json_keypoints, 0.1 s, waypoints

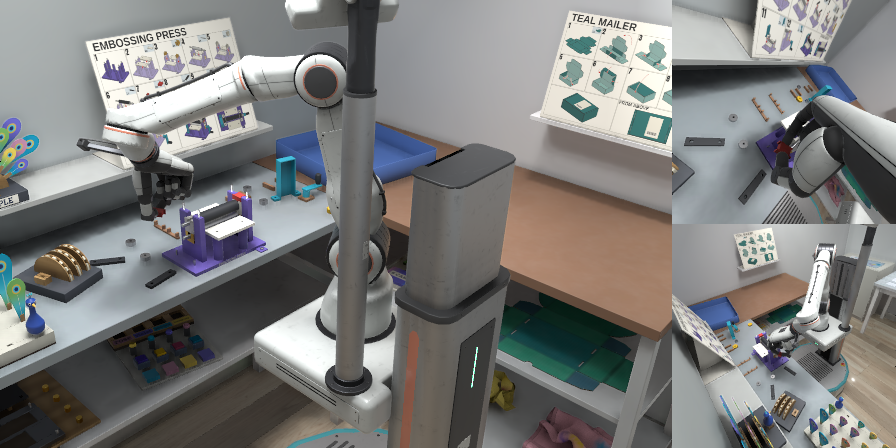R 530 156 145, 1 1 -100, 47 -88 -1, 6, tips 25 47 154, 26 84 156, 9 64 89, -14 61 79, -31 60 72. Base. Camera -752 971 889, 60 -66 -46, -73 -68 2
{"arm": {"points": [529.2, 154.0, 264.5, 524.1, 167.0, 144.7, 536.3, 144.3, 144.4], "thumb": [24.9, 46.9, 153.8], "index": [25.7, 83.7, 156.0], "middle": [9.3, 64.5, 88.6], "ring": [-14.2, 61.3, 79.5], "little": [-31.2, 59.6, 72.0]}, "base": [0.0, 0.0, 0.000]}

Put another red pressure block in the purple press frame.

{"arm": {"points": [520.7, 100.2, 264.1, 519.9, 110.1, 144.1, 522.9, 90.3, 144.1], "thumb": [25.5, 52.6, 151.4], "index": [26.8, 76.9, 153.1], "middle": [9.4, 64.5, 88.5], "ring": [-14.3, 61.7, 79.1], "little": [-30.3, 58.7, 72.6]}, "base": [0.4, -0.7, -0.001]}
